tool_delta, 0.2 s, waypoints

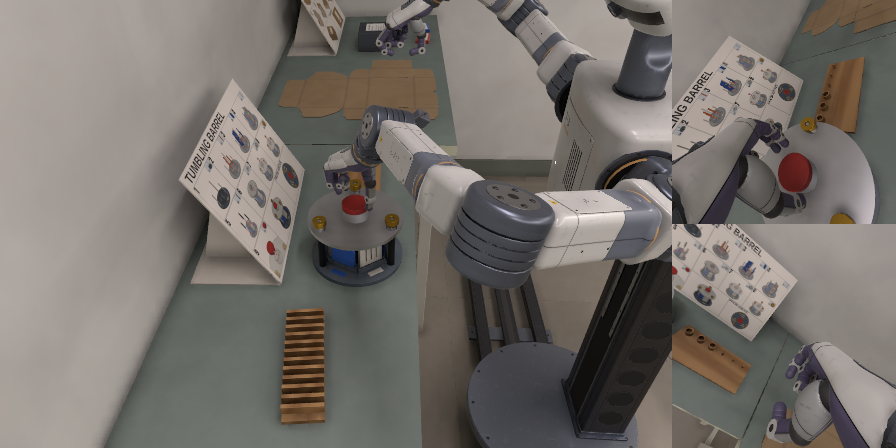R 131 487 1208, 0 100 0, -100 0 9, 20, tips 17 22 106, 17 71 107, 6 43 74, -10 41 65, -21 39 59. L 6 612 833, 0 100 0, 64 0 -77, 64, tips 15 -7 124, 24 -86 126, 6 -86 125, -10 -40 64, -22 -40 57. Base. Camera 771, -3 63 77, 100 5 0

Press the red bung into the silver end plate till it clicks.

R500500500t500500500i500500500m500501499r500500500l501500499 L487519473500500500499t499499499i500500500m500500500r500500501l500500501
